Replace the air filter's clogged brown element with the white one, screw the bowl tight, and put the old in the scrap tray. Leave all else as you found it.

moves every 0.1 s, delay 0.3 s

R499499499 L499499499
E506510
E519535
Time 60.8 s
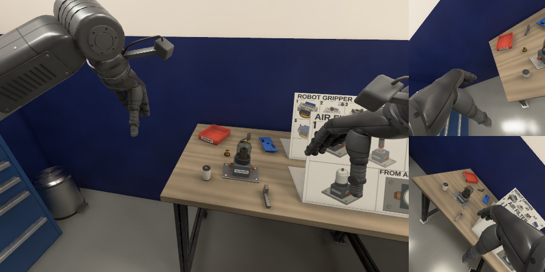C529 R563552319500600500490500600096t515488623i521606624m504606625r487607622l472604602e623511240 L460544353500600500510500401096t515512623i521394624m504394625r487393622l472396602e407532284 E494519

E536566
E548589
E549591
E539572
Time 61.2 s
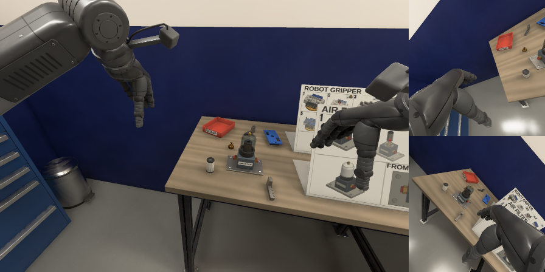C533 R566551317500600500494500600096t515488623i521606624m504606625r487607622l472604602e623510235 L465543355500600500506500400096t515512623i521394624m504394625r487393622l472396602e409530289 E497523

hold
hold
hold
hold
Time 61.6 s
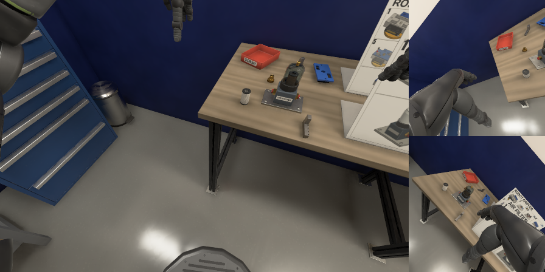C554 R583544306500600500514500599096t515488623i521606624m504606625r487607622l472604602e622503215 L491536364500600500486500401096t515512623i521394624m504394625r487393622l472396602e423524310 E508544

hold
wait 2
R504510490500494500500
R509523481500488500500
R514536473500482500500
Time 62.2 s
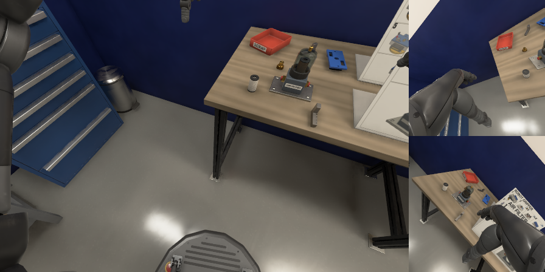C555 R584544305500600500515500599096t515488623i521606624m504606625r487607622l472604602e622503214 L492536364500600500485500401096t515512623i521394624m504394625r487393622l472396602e424524311 E509545

R515540470500479500500
R509538472500478500500
R500532477500478500500e515605517
R494527481500478499500e501597529
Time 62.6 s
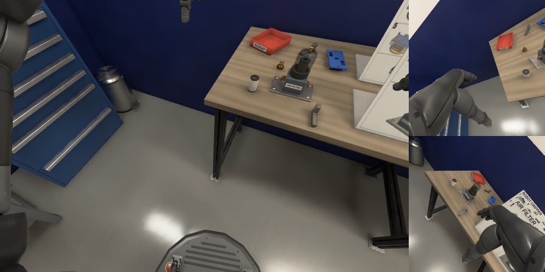C555 R589556296500600500494500600096t515488623i521606624m504606625r487607622l472604602e633527209 L492536364500600500485500401096t515512623i521394624m504394625r487393622l472396602e424524311 E509545

R485522485499476499500e496571525
R473515489499473499500
R463508493499471499500e502489508
R464500498500475500500e502487517
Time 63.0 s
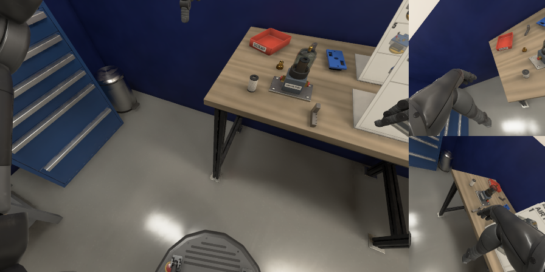C555 R587568289499600501464499593096t515488623i521606624m504606625r487607622l472604602e635566217 L492536364500600500485500401096t515512623i521394624m504394625r487393622l472396602e424524311 E509545

R470494503500481500500e498502535
R475489507500485500500e494515548
R477488508500487500500
R477488507500487500500
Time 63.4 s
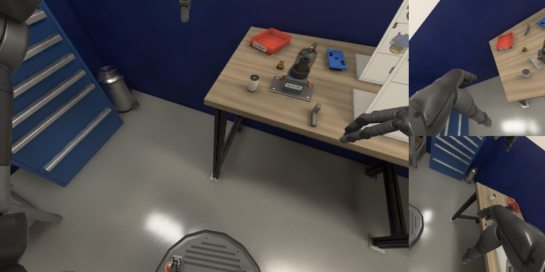C555 R574569288500600500435500576096t515488623i521606624m504606625r487607622l472604602e636564225 L492536364500600500485500401096t515512623i521394624m504394625r487393622l472396602e424524311 E509545

R469483509500482500500
R459478513500476500500
R458477515500476500500
R464481512500480500500e477486546
